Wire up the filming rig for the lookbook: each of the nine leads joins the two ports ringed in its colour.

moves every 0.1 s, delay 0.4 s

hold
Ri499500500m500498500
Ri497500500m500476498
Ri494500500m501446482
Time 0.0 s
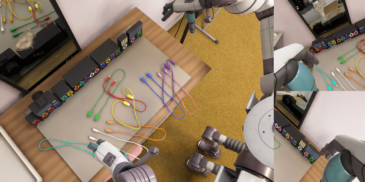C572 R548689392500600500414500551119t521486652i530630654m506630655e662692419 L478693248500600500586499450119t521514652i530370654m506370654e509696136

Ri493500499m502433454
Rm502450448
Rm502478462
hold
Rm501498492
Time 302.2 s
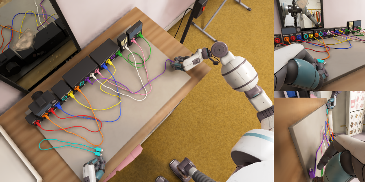C572 R557763379437564544435488425010t522536653i523580655m509554592e672745291 L454774239530582549553528420000t546420626i529444579m508451580e533767122

R498501500
Ri500499499
Rt500502500i501496499
R499501501t500505500i501494500
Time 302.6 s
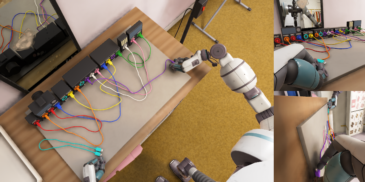C572 R557766379437563544435488425010t522536653i523580655m509554592e672746291 L454774239530582549553528420000t546420626i529444579m507450580e533767122

R500501501i501495500
Rt500505500i501494500 Lm500500501
Rt500504500i501492499
Rt500504500 Lt493501501
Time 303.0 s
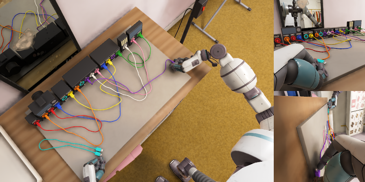C572 R557766379437564544435488425008t522538653i523579655m509554593e672746291 L454774239529582549553528420000t546420626i529444579m507450580e533767122

Rt499505500i501491499
Rt500505500i501492499
Rt500501500i501494499 Lt493501502
Rt501508497i502488496m500500499 Lm500501501
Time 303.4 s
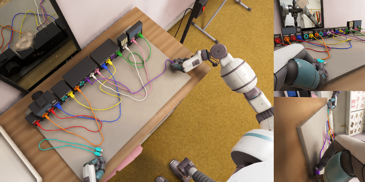C572 R557766379437563544435488425001t522543653i524575656m509554593e672746290 L454774239529582549553528420000t546420626i529444579m507450580e533767122

Rt502517493i504480492m500500496
Rt503524491i505474489
R499502502m500500496 Lt493501503
R499499501499499499500m500500496
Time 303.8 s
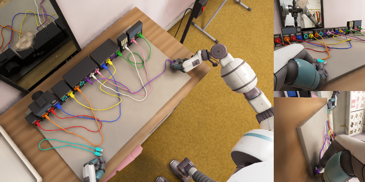C572 R557765379437563544435488425000t521545654i524573656m509554592e672746290 L454774239529582549553528420000t546420625i529444579m507450580e533767122

R498497500499498498500t502520492m500500496
R496492500500496498500t503521492m500500496
R495487501500496499500t503515495i500481493m500500496
R496488501499497499500t503508498i498488496m500500496
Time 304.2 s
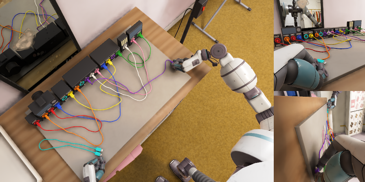C572 R557765379436564544436487425000t521547653i527572656m509554587e672746291 L454774239530582549553528420000t546420626i529444579m508450580e533767122

R496492500499497499500m500500496
R497496500t503510497m500501497
R498499501i501489496 Lm500500501
hold
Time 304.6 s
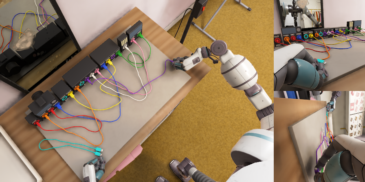C572 R556760379435565540439488422000t521546653i526572655m509554582e672744295 L454774239530582549553528420000t546420626i529444579m508450580e533767122

Lt493502501
R497501500
R493498499501497498500
R489495498501493497500
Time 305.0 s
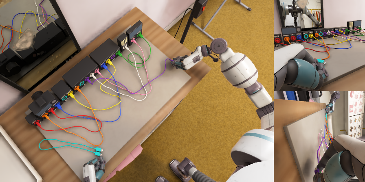C572 R556759379435565539440488421000t522545653i524571655m509555579e672743297 L454774239530582549553528420000t546420626i529444579m508450580e533767122

R482492497502488495500t503512496i502488496m500501499 Lt494502503
R475490496502484493500i502489497
R468490494502480492500t502512496i502488496
R464493492502477493500t502515495i502485495e475473550
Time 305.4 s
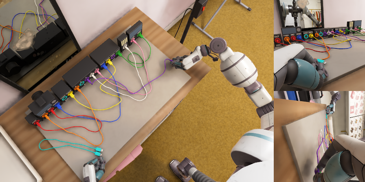C572 R554758378434566536444490418000t522545653i524571655m509555579e671741300 L454774239530582549553528420000t546420625i529444579m508450580e533767122

R463496490501476494500t502517494i503482494e470474548
R464497490500476494500t502520493i503480493
R462499489500475495500t503522491i504478491
R459499489500474495500t503523491i504477491 Lt494502503
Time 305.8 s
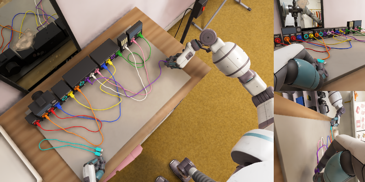C572 R541754374433572520469498405000t523545653i524571655m509556578e662733318 L454774239530582549553528420000t546420625i529444579m508450580e533767122

R458500488500473495500
R455499487500472494500
R453499486501471494500e425488521
R452501484501471494500e431476522 Lt494502503
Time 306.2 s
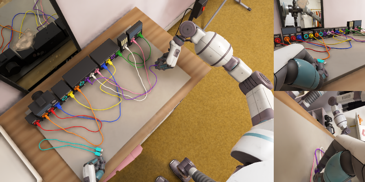C572 R526753369435576495506499400000t522546653i524571655m509556578e641729333 L454774239529582549553528420000t546420626i529444579m508450580e533767122

R455507482501473495500e439470521
R461513481501476496500e450472515
R469518481502481498500e461478510 Lm500500502
R479518486502488499500e476484506
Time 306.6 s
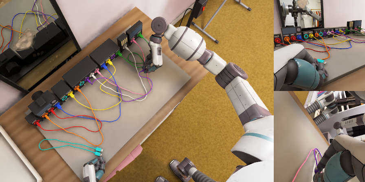C572 R508753361449580470548497412000t522546653i524571655m509556578e610723343 L454774239530582549553528420000t546420626i529444579m508450580e533767122

R488517491501494499500e488489504
R494516496e496493503
R497514499t502520493i503480493e499496502 Lt494502503
R498509501500500500500t501513496i502487496e501499501
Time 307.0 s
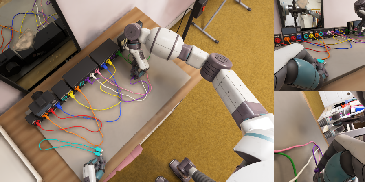C572 R495759353462583458571497429000t522546653i524571655m509556578e593713348 L454774239530582549553528420000t546420626i529444579m508450580e533767122

Rt501510497i501490497
Ri502489496
Rt502512496i502488496
Rt502511497i502489497
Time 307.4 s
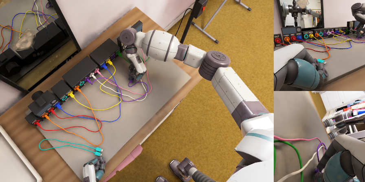C572 R494764352463583458572497431000t522546653i524571655m509556578e591711349 L454774239529582549553529420000t546420626i529444579m508450580e533767122

hold
R498502500t501511497
hold
Rt501513496i501488496
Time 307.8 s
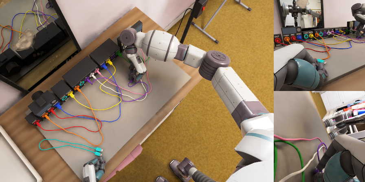C572 R494764352463583458572497431000t522545653i524571655m509556578e591711349 L454774239529582549553528420000t546420626i529444579m508450580e533767122

Rt501516495i502486495
Rt502518494i503484494
Rt501515495i502487495 Lm499500501
R498503501t501507498i501494498 Lt494502502
R498504501t500499500i499500500e500496502
